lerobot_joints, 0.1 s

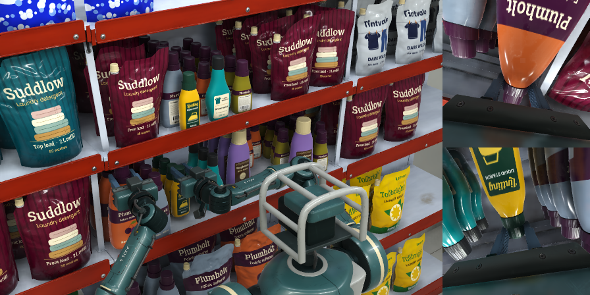R joints 116 4 -86 98 26 -94 89, 527 79 1215, 100 3 1, -3 100 0, 31. L joints 99 71 -50 125 50 -65 53, 478 288 1284, 99 -9 6, 9 100 -1, 49. Torso joints 284. Base. Camera -830 854 2121, 73 -50 -47, -56 -83 0
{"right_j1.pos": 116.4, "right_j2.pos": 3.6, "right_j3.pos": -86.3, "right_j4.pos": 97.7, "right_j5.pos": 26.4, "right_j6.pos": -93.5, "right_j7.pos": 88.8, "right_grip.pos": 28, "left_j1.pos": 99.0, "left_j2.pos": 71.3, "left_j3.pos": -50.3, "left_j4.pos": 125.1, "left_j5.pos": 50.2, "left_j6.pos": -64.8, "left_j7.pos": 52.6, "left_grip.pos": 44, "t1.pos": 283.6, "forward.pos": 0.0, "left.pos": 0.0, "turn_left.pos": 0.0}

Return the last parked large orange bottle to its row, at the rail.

{"right_j1.pos": 115.5, "right_j2.pos": 3.8, "right_j3.pos": -87.1, "right_j4.pos": 98.6, "right_j5.pos": 25.4, "right_j6.pos": -93.8, "right_j7.pos": 89.7, "right_grip.pos": 0, "left_j1.pos": 98.5, "left_j2.pos": 71.6, "left_j3.pos": -52.8, "left_j4.pos": 124.9, "left_j5.pos": 47.6, "left_j6.pos": -62.4, "left_j7.pos": 54.1, "left_grip.pos": 36, "t1.pos": 283.8, "forward.pos": 0.0, "left.pos": 0.0, "turn_left.pos": 0.0}
